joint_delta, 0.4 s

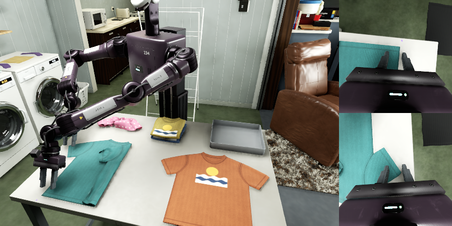R joints 73 51 -93 103 -47 -24 -76, 553 -149 828, 44 23 -87, 45 -89 -1, 36. L joints 68 -14 -47 14 -23 -59 86, 748 34 829, 44 22 -87, 44 -90 -1, 36. Torso joints 704. Base. Camera 909 801 1513, -67 -55 -51, -63 78 -1

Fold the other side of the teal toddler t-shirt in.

R500500500500500501501500 L497503496507496500508500 B500500500
